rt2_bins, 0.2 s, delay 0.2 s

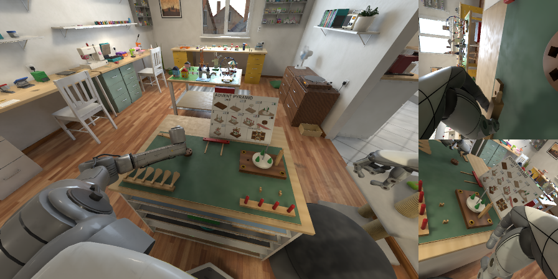R 603 -302 241, 0 0 -100, 52 85 0, 6, tips 17 35 123, 18 67 124, 7 47 80, -11 44 71. L 638 574 49, -3 70 -71, -100 -7 -3, 4, tips 16 -35 134, 17 -63 136, 7 -48 70, -11 -45 61. Base. Camera 130 40 648, 66 35 -66, 47 -88 0

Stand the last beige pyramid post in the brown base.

0 128 128 128 128 128 128 240 128 128 128 128 128 128 128 128 128 128 128 128 131 100 142 108 125 131 255 129 126 127 129 129 128 128 127 127 128 127 128 128 128 128
